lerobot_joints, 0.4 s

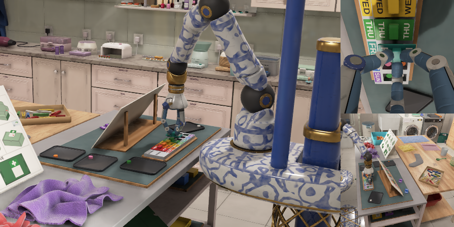R joints -46 27 -63 133 38 42 -15, 377 -51 60, -1 1 -100, 87 -50 -2, 9, tips 0 -14 146, 11 6 146, -9 5 145. Torso joints 483. Base. Camera -315 1576 608, 39 -88 -26, -91 -41 4
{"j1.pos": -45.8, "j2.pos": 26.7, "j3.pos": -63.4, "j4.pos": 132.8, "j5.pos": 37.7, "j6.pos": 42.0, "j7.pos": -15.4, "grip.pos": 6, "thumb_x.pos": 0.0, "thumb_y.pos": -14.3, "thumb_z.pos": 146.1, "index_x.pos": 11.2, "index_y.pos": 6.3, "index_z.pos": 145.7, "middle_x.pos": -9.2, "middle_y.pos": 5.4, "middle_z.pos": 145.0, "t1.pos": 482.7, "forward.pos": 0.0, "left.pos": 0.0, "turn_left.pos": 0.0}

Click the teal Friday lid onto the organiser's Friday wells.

{"j1.pos": -44.6, "j2.pos": 27.8, "j3.pos": -62.5, "j4.pos": 133.9, "j5.pos": 40.2, "j6.pos": 40.7, "j7.pos": -18.2, "grip.pos": 0, "thumb_x.pos": 0.0, "thumb_y.pos": 2.7, "thumb_z.pos": 137.1, "index_x.pos": -5.7, "index_y.pos": -8.7, "index_z.pos": 132.8, "middle_x.pos": 6.9, "middle_y.pos": -3.7, "middle_z.pos": 134.0, "t1.pos": 483.4, "forward.pos": 0.0, "left.pos": 0.2, "turn_left.pos": 0.0}
